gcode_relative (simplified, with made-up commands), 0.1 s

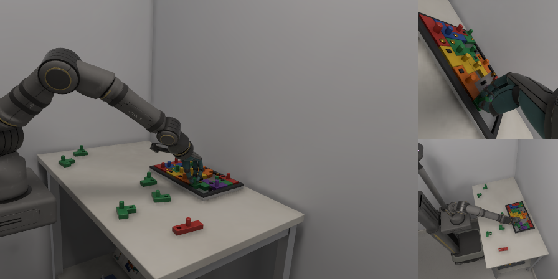R 569 -190 42, 11 -7 -99, 97 23 9, 7, tips 13 31 104, 20 50 105, 6 51 105. Base. Camera -58 -972 435, 64 73 -25, 76 -64 7

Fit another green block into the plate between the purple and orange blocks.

G91 G1 X0.0 Y0.0 Z0.0 A0.0 B0.0 C0.0 S0.1
